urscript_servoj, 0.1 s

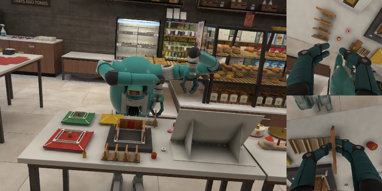R joints 117 16 -76 100 93 -88 27, 325 136 67, 0 0 -100, 15 99 0, 4, tips 0 -12 145, 12 9 147, -12 10 147. L joints 110 94 -54 114 -64 108 -23, 401 311 263, 0 0 -100, 26 -97 0, 24, tips 0 21 145, 12 -20 147, -12 -20 147. Torso joints 410. Base. Camera 1758 -86 678, -94 8 -32, 6 99 8
servoj([2.0499, 0.2798, -1.3297, 1.7376, 1.6189, -1.5278, 0.4753]) # right
rq_move(247) # right
set_thumb([0.000, -0.012, 0.145]) # right
set_index([0.012, 0.009, 0.147]) # right
set_middle([-0.012, 0.010, 0.147]) # right
servoj([1.9279, 1.6435, -0.9503, 1.9855, -1.1152, 1.8924, -0.3966]) # left
rq_move(206) # left
set_thumb([0.000, 0.021, 0.145]) # left
set_index([0.012, -0.020, 0.147]) # left
set_middle([-0.012, -0.020, 0.147]) # left
set_torso([0.410])
set_base([0.000, 0.000, 0.0000])

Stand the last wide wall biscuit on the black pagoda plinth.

servoj([2.0517, 0.2804, -1.3275, 1.7376, 1.6211, -1.5300, 0.4751]) # right
rq_move(255) # right
set_thumb([0.000, 0.002, 0.140]) # right
set_index([0.012, -0.001, 0.143]) # right
set_middle([-0.012, 0.001, 0.143]) # right
rq_move(205) # left
